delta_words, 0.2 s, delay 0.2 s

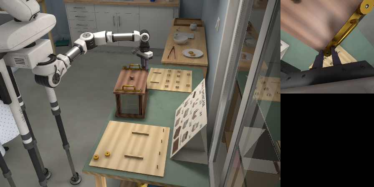R 21 746 1480, 0 100 0, -69 0 72, 25. Base. Camera 965, -1 55 84, 100 1 0

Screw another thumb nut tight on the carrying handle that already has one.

R right 1 up 1 away 1 cw 51 close 11 B500500500
